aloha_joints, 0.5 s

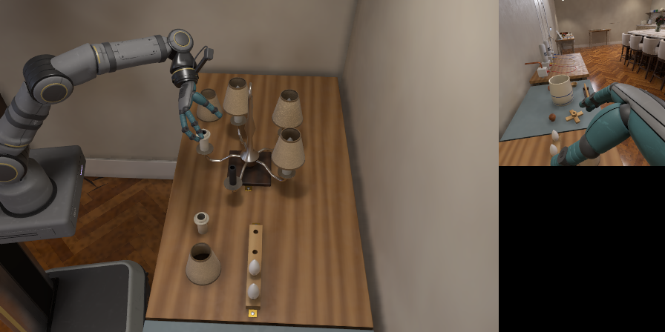R joints -6 33 19 68 114 -99 -11, 569 -23 424, 60 -46 -66, -60 -80 0, 76, tips 13 -6 104, 17 81 107, 3 85 105. Torso joints 590. Base. Camera 563 -802 1165, 9 65 -76, 99 -13 1
[-0.110, 0.573, 0.331, 1.182, 1.987, -1.725, -0.200, 0.94, 0.013, -0.006, 0.104, 0.017, 0.081, 0.107, 0.003, 0.085, 0.105, 0.590, 0.000, 0.000, 0.000]

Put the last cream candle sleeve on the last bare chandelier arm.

[-0.106, 0.573, 0.332, 1.206, 1.989, -1.713, -0.180, 0.95, 0.013, -0.006, 0.104, 0.018, 0.084, 0.105, 0.004, 0.085, 0.105, 0.546, 0.000, 0.000, 0.000]
